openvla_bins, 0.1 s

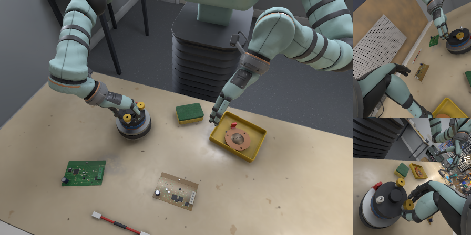R -153 -3 593, -2 57 82, 100 2 1, 30, tips 13 18 104, 18 61 106, 4 61 106. L 127 -26 507, -2 58 82, 63 -62 46, 81, tips 13 16 100, 18 -95 101, 3 -95 102. Base. Camera 1353, 2 -57 -82

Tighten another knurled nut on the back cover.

133 126 130 128 128 128 95 128 128 128 128 128 128 128 128 128 128 128 128 128 128 128 255 128 128 128 128 128 128 128 128 128 128 128 128
